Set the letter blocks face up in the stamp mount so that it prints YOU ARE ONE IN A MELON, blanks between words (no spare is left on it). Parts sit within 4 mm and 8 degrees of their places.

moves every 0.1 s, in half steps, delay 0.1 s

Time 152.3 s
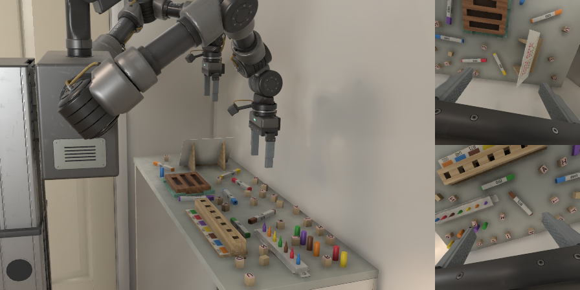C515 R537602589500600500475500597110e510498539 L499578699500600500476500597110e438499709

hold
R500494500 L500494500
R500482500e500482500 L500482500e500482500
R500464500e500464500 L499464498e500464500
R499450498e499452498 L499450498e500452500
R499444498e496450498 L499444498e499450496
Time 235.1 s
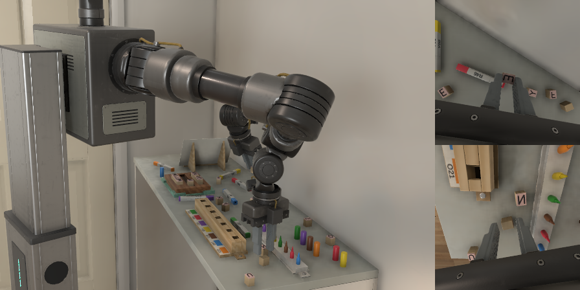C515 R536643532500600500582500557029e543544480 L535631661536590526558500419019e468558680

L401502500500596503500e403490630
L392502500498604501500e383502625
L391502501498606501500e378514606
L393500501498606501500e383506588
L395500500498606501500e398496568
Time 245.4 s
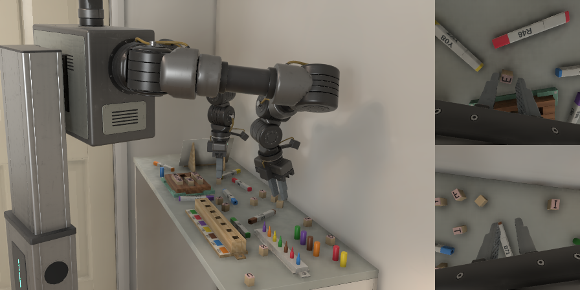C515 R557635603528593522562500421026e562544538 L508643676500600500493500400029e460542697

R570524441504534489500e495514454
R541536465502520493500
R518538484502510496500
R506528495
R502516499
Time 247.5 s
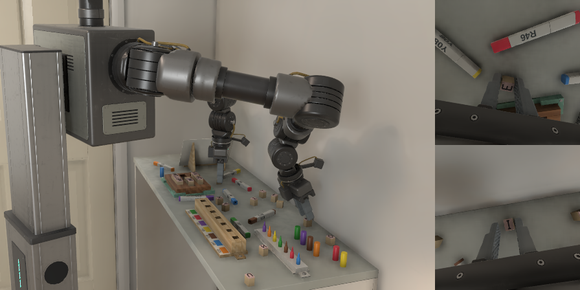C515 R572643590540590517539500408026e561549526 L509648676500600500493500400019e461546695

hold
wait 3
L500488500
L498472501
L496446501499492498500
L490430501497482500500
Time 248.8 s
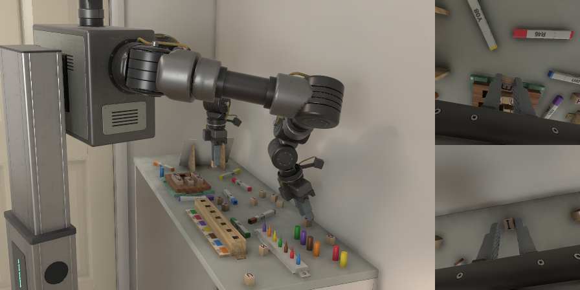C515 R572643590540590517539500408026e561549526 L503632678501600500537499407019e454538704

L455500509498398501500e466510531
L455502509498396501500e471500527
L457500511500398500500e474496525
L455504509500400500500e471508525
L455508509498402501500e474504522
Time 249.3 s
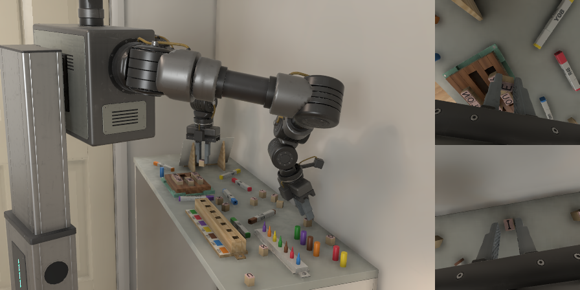C515 R572643590540590517539500408026e561549526 L492633680501600500596499471019e446538711

L465514508498418501500e477500517
L475518505498442501500
L486518502501468502500
L496512501500486500500
L498506501500496500500
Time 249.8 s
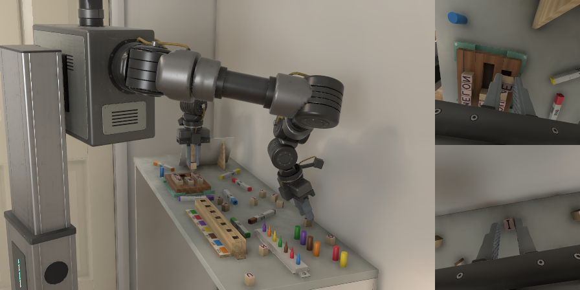C515 R572643590540590517539500408026e561549526 L484636682500600500595500532019e441541715

hold
hold
R500506500 L498504501
R502514499 L498510501501500502500
R502520499 L499514498
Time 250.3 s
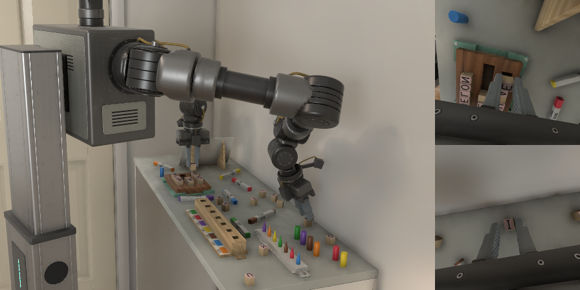C515 R572644590540590517539500408026e561549526 L484637682500600500594500534019e441542715

R502518499 L500514497
R500514500 L502512496
R500506500500500500482 L502510496
L500510497
R500500500 L499508498
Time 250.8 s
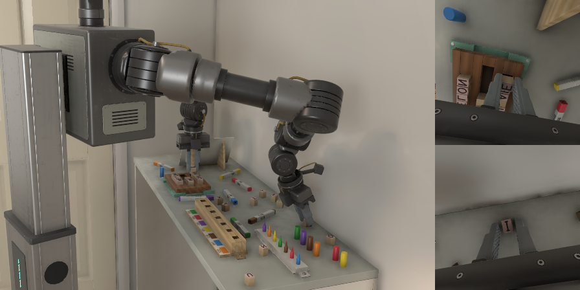C515 R572648590540590517539500408026e560552527 L484640681500600500594500534019e442544714

L499510498
L500510500
L500512500
L500512500
hold
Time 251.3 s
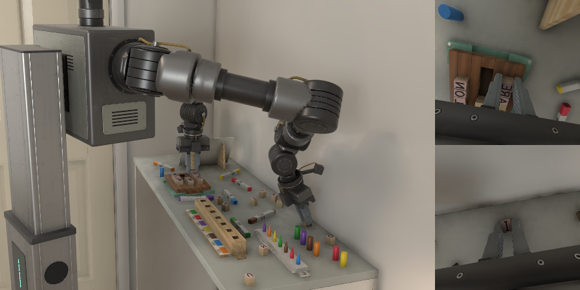C515 R572648590540590517539500408015e560552526 L484643681500600500594500534019e442546714

hold
hold
L500500500500500500510
L500500500500500500507
hold
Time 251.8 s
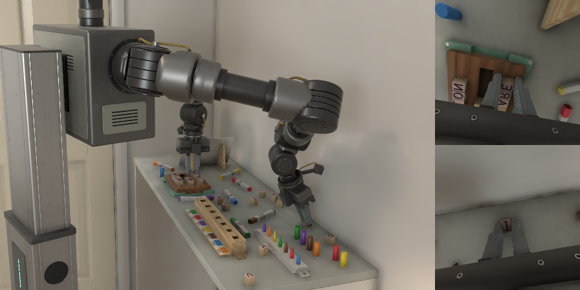C515 R572648590540590517539500408015e560552526 L484644681500600500594500534028e442547714

hold
R500494500 L498494501
R500484500 L498482501502502499500
R498462501 L488458508502514499503
R497434500 L472432516500532500500
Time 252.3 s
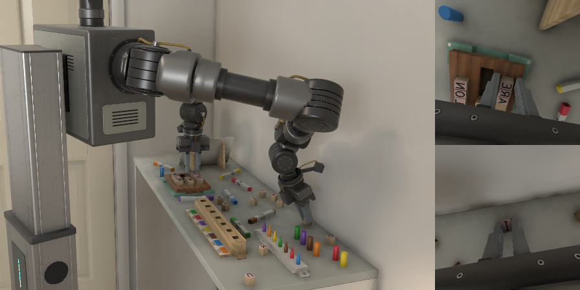C515 R573646590540590517539500408015e561551526 L484642681500600501595500533026e442546714

R485420507500496500500e507446505 L452416533500556500500
R464424520500490500500e507450518 L432418547500580500500
R433448536497480500500 L424442559500596500500
R408474552497472500500 L428470564498602501500e416458537
R391492563500466500500 L438490569500604503500
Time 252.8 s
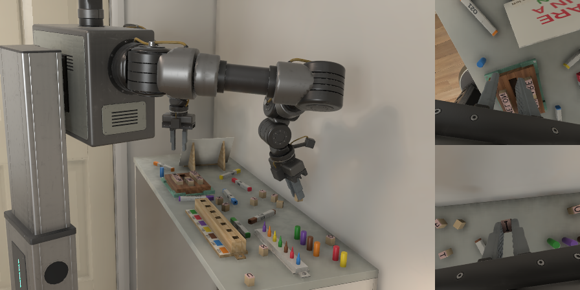C515 R563629595539590521548500412015e562541529 L469624692501600501596499470029e427531723

R382502565500462500500 L451498573501604502500
R386516563500462500500 L462500576500604500500
R393538559500466500500e485540599 L473500580500604500500
R417562544500474503500e480556566 L483500582501602502500
R450580527501484502500 L493500585501602502500
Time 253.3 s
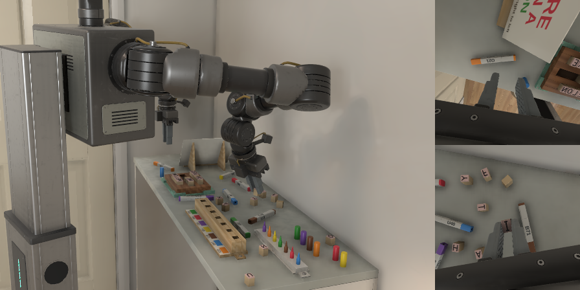C515 R534634611530590532573499432015e560546554 L458623711501600500534500406029e408526729

R478574511501492502500 L501498575500592500500e486484502
R494554500 L504498560502574499500
R502528499 L504498539502550499500
L500500521501524502500
L499500508501508502500
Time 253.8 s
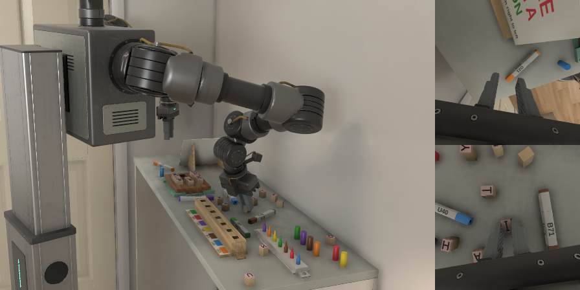C515 R530648613528590533576500436015e557559556 L458623727501600500471500404029e405524730

hold
hold
hold
hold
R499500498500500500511
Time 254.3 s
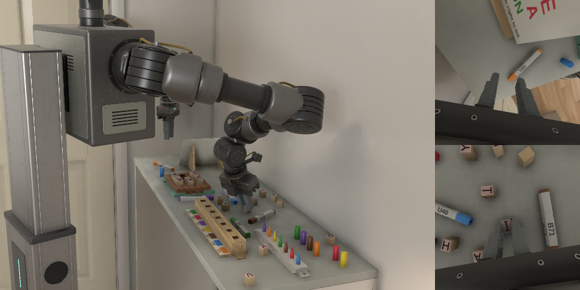C515 R530648613528590533576500436015e557559555 L458623727500600500470500405029e405523730

hold
hold
hold
R500498500
R501490502
R501478502498498501503
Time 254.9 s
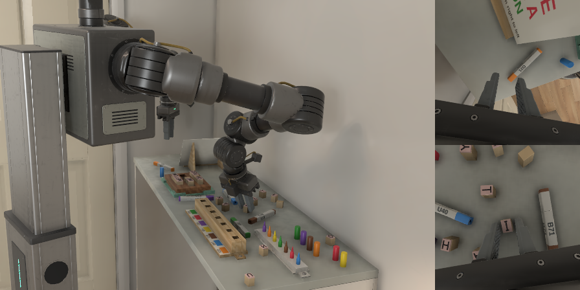C515 R530648613528590533576500435026e557559555 L458623727500600500470500405029e405523730

R500456503495484504500
R501436502491468505500
R500440500485444507500
R497456500481424508500
R497478500477412507500
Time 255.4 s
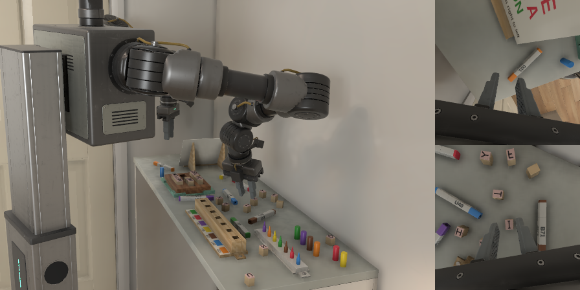C515 R530636613518593533589499454029e560549551 L458623728500600500470500405029e405523730

R498492501474408504500e503464510
R498498504472408500500
R497500503473408496500
R496510501475408492500
R499524498478414490500
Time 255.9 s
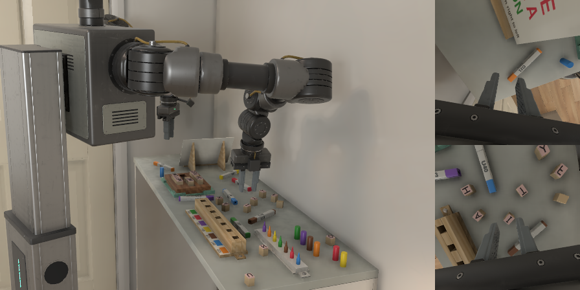C515 R529634614495599515595500532029e560541555 L458623728500600500470500405029e406523730

R499538498482432489500
R500546500489452491500
R500538500495474494500
R500524500
R500508500500498500500
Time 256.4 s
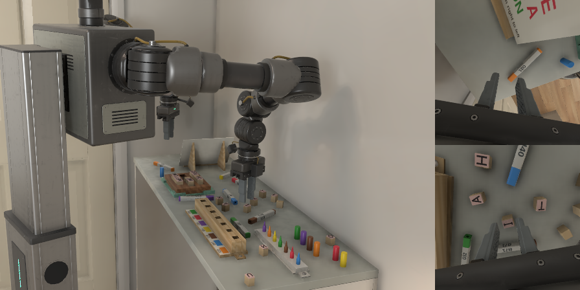C515 R529642614500600500565501576029e556543569 L458623728500600500470500405029e406523730

hold
hold
hold
R500508500502500499500
R499514498502498499500
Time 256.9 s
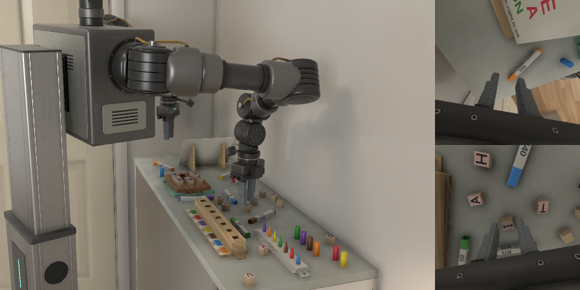C515 R529643614500600500565501576029e556544569 L458623728500600500470500405029e406523730

R499520498
R500520500
R500516500
hold
hold
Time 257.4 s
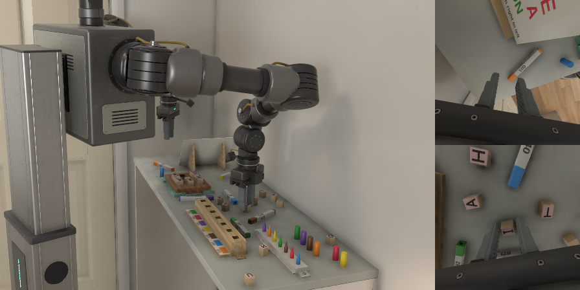C515 R529648614500600500564500577029e556547569 L458623728500600500470500405029e405523730

R500500500500500500479
hold
hold
hold
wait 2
R499488498
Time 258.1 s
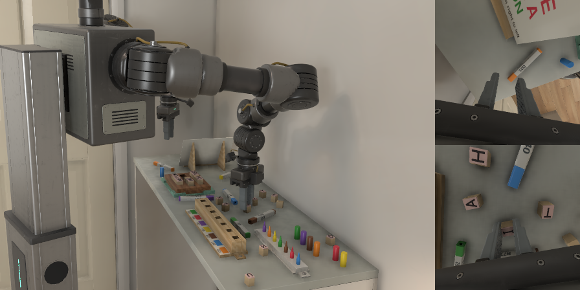C515 R529648614500600500564500577019e556547569 L458623727500600500470500405029e405523730

R499472498e503476500
R498446501e506454498
R494428505500502500500e502444506
R477436525500506500500
R458458546500512500500
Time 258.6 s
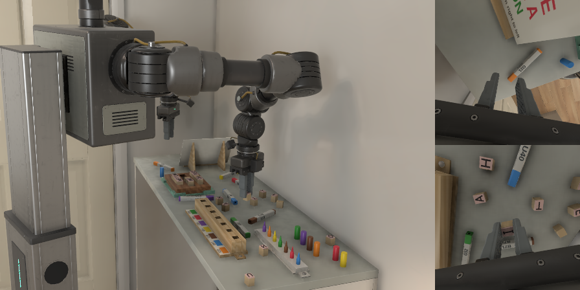C515 R528636615500600501565499576019e556539569 L458623727500600500470500405029e405524730

R433480575500520500500
R417494597499526498500
R405502607500528500500
R403500608500528500500e417506615
R403500606500528500500e406492611
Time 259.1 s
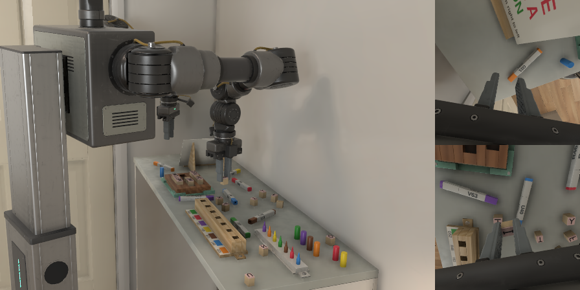C515 R509633636500600500579500562019e545538591 L458623728500600500470500405029e405524730

R405500604502528499500e399496601
R405504604503528500500e396508591
R409506600503528500500
R423514586502524499500
R442520565502518499500
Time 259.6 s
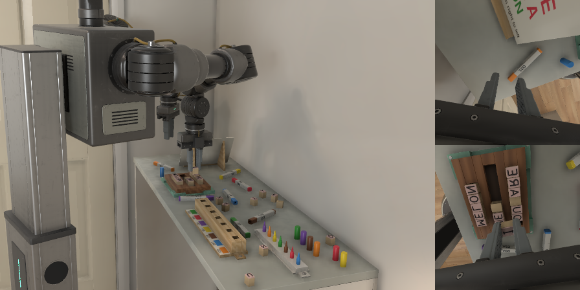C515 R485634663500600500592500540019e519539616 L458623728500600500470500405029e405523730

R470518536
R490512513501504502500
R501506502
hold
hold
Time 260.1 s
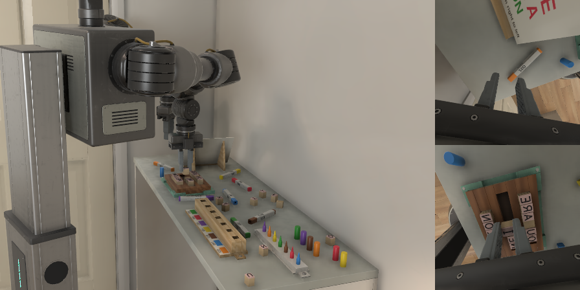C515 R479637670500600500594500534019e507543622 L458623727500600500470500405029e405523730

hold
R500506500
R500512500500498500500
R502516499
R502516499
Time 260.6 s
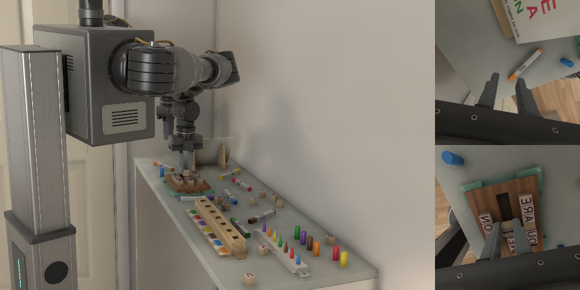C515 R479639670500600500594500535019e507544622 L458623728500600500470500405029e405523730

R500516497
R500514497
R500514497
R503512497
R500510497
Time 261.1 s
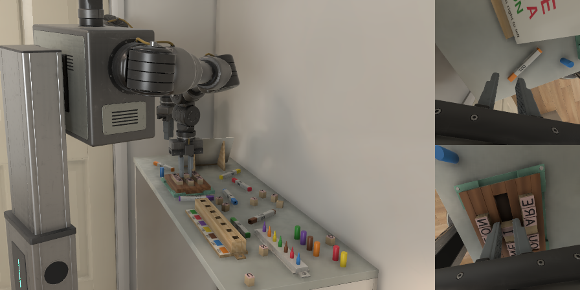C515 R479643669500600500594500535019e506547622 L458623728500600500470500405029e405523730

R502506499
hold
hold
R500500500500500500510
R499500498500500500507
hold
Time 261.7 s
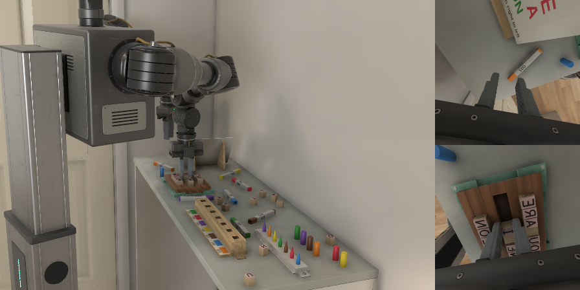C515 R479644669500600500594500535021e506548622 L458623728500600500470500405029e405523730

hold
R502498499 L502498499
R502488499 L506490495500494500500
R506474495500502500503 L512474487500482500500
R517452477500508500500 L529448470500458503500
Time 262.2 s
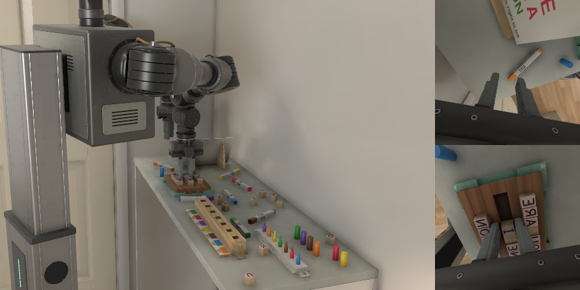C515 R479643669500600500594500535026e507547622 L459623727500600500471500404029e406523730

R532438454499516498500 L548426451500434506500
R556448424499526498500e583452456 L566426439500416506500
R572470400497534500500e596456437 L572440431498406507500e577462467
R579488386496538501500e598460427 L575464428496400508500e581470463
R579498383496540501500e593474418 L575486428495400507500e580494464
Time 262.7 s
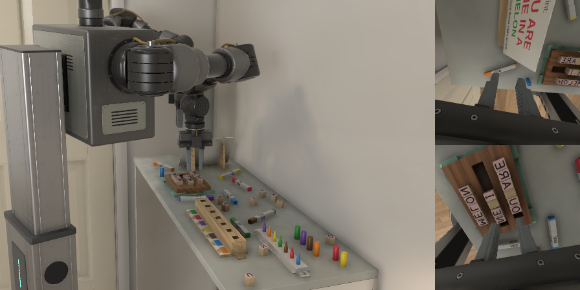C515 R489632655501600499598499519029e523537613 L471608715497600498529499404029e418516725

R575500381496540501500 L572500431494400505500e572502465
R571502380496540501500 L571502432494400505500e565506466
R568500379496540501500 L572498431495400504500
R564500378496540501500 L574498430494400502500
R560500376496540501500 L574498430493398501500
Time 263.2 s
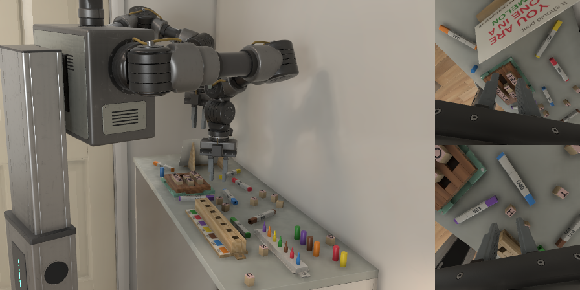C515 R509631625500600497599500483029e546534589 L490606698496599490593500462029e436516716

R556500377496538501500 L572500431492400499500
R550500376496538501500e546496375 L572500431493402498500
R546500375497538500500e538494368 L572500431493400498500e541524471
R540500371498538501500e527496362 L571500429493400495500e541508465
R538500368497540503500 L574502430495398494500e546508458
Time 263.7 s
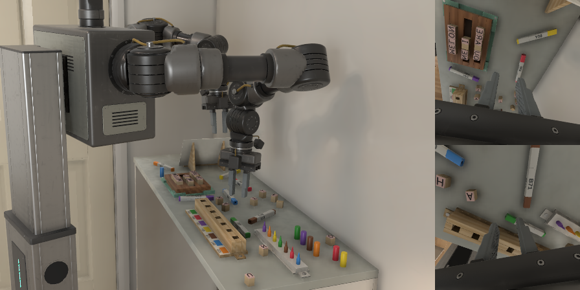C515 R523631593497600495587500450029e560534557 L509606680508599485588500548029e448524709

R534500369497540503500 L572520431495400494500e554530449
R531502369497540503500 L574542430495400494500e560548438
R528510372497538503500e477516333 L572568431496400493500
R526522376497536503500 L572584431499400493500
R520540397498530501500 L571592432500402494500
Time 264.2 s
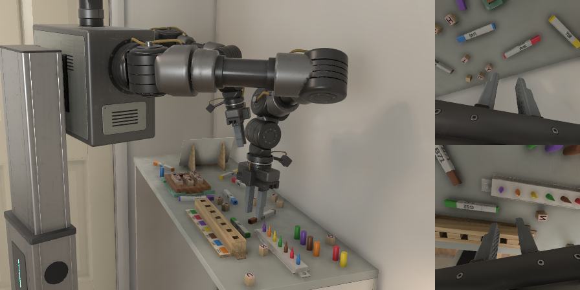C515 R532632559493600495564500423029e560535515 L529614662522597496518500598029e462532694

R515554425497522500500 L569592433502406493500
R508548459497512500500 L557594447502424493500
R504530486 L538586465503446495500
R500512500 L520566486502468496500
L507538496
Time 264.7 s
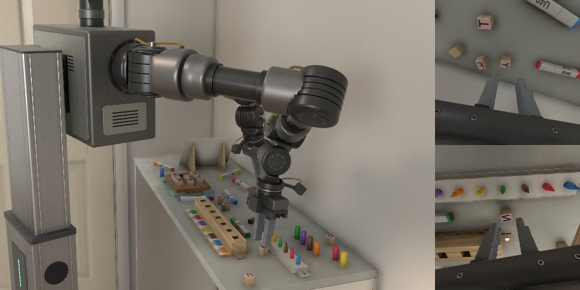C515 R535643542491599494550500414029e554541497 L544637647523596514448500585029e476552663

L500518503
L498506501500500500500
hold
hold
hold
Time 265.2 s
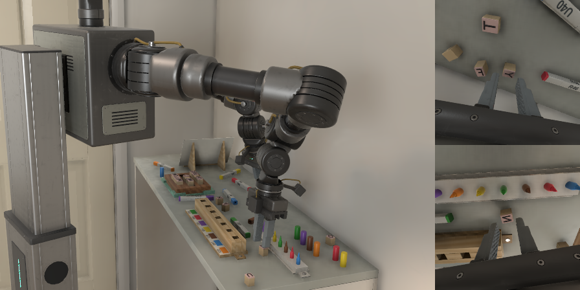C515 R535643543491599494550499414029e554541497 L545642646523596515443501582029e477556658

L503502503
L503504503
L503510503501502502500
L503516503
L501520502
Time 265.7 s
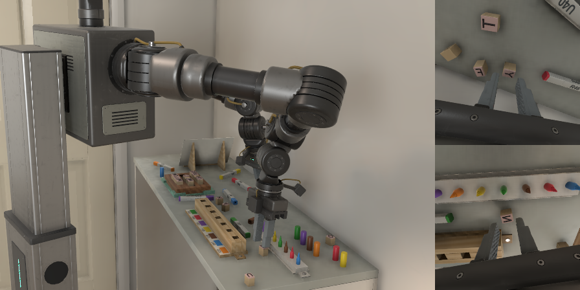C515 R535643543491599494550499414029e554541497 L546643647523596515444500583029e477556657

L500520500
L500516500
hold
L500502500
hold
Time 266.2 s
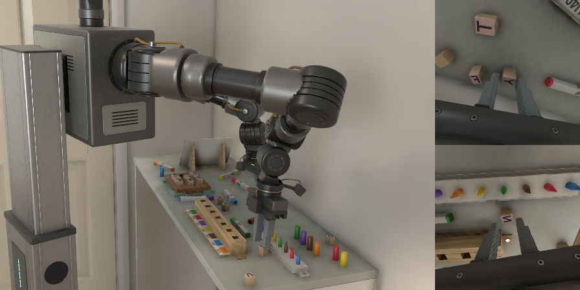C515 R535643543491599494550499414029e554541497 L546647647523596516444500583029e477559654

L500500500500500500479
hold
hold
hold
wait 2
L498488501
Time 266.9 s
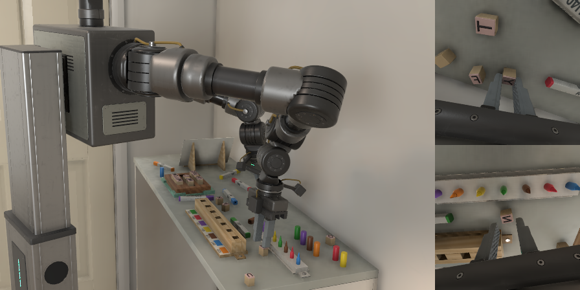C515 R535643543491599494550499414029e554541497 L546647647523596516444500583019e477559654

L498472501499500498500
L498446501
L494430502500506500500
L478436505500522500500
L457458508500542500500
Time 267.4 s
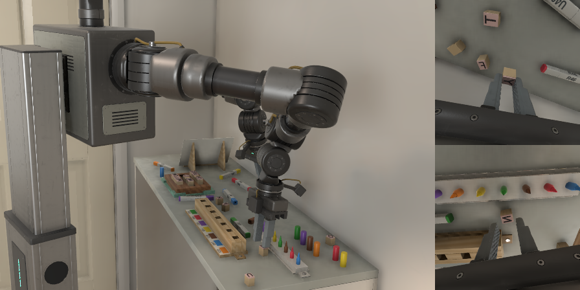C515 R535643543491599494550500414029e554541497 L545636647524596515447500585019e477553660

L432480513500566500500e457480620
L413494518498584501500e446484625
L401502519500596503500e433484625
L396502517498600501500
L394504517498604501500
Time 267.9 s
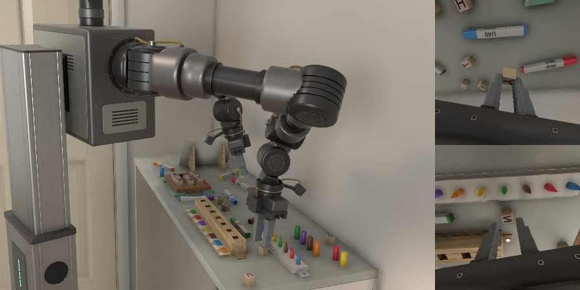C515 R535643543491599494550499414029e554541497 L526632650528596497510500599019e466547688

L396502517498604501500
L396506517501602502500e439480567
L399510517500600500500e447482552
L415516514500584500500e459490538
L438522510498562501500
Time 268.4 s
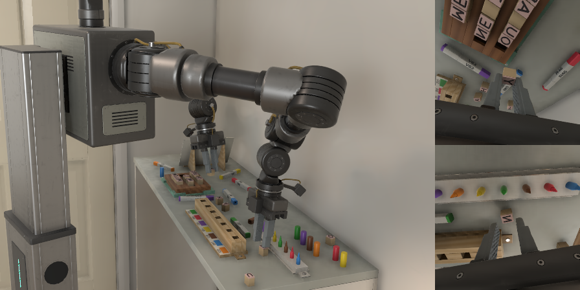C515 R535643543491599494550499414029e554542497 L500633655516596477584499555019e449544708

L463522505500536503500
L486512502500516500500
L497506500
hold
hold
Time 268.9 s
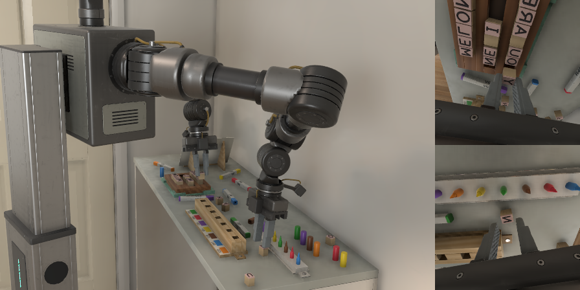C515 R535643543491599494550499414029e554541497 L494637655510596474594499534019e445545711

R501506502500502500500 L500504500501500502500
R504514502 L501508502
R503520500501502502500 L501512502
R502522499 L500512503
R500516500 L497512503
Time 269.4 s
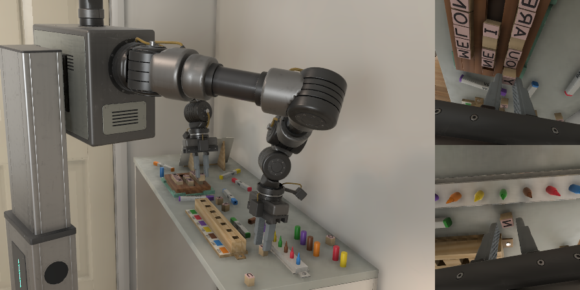C515 R536646543491599495549500413029e554543497 L494638656509596474594500534019e446545711

R500508500502500499479 L497510503
L498510501
L500508503
L500508500
L500510500
